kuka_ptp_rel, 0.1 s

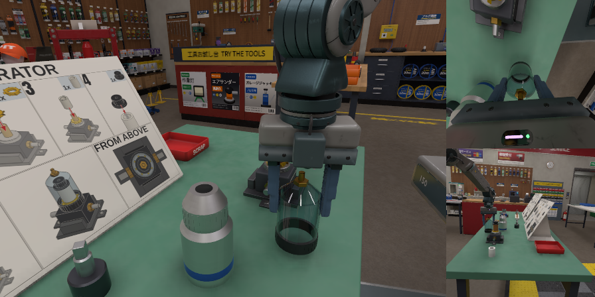R joints -2 32 40 101 -25 56 -40, 488 263 876, 0 -1 -100, -100 -3 0, 57. Torso joints 412. Camera 518 579 1085, 21 -90 -38, -98 -22 -3

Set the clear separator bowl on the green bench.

PTP_REL {A1 -0.24, A2 0.36, A3 -0.22, A4 0.17, A5 -0.30, A6 -0.49, A7 0.29}
GRIP(45.5)
